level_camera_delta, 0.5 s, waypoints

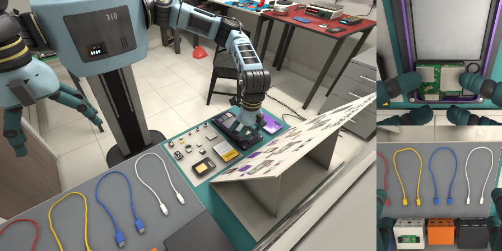R -255 250 246, 0 100 0, 83 0 56, 112, tips 19 -66 131, 19 66 131, -19 66 131, -19 -66 131. L 195 513 442, 6 99 -8, 83 0 55, 33, tips 19 25 110, 19 -24 109, -19 -14 106, -19 15 106. Base. Camera 1297, -2 71 70, 100 3 0

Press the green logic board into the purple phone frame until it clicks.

R500500499 L500505499500500500485t500494497i500509495m500500500r500500500 B500500500
